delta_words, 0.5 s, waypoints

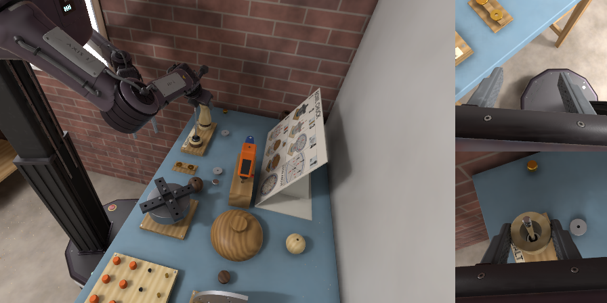R -54 545 878, 30 78 54, 88 0 -48, 48. L -268 586 720, 32 78 -54, -86 0 -51, 69. Base. Camera 680, 5 67 74, 100 -8 0

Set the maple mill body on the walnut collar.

R down 6 tipaway 0 close 6 L tipaway 0 B500500500
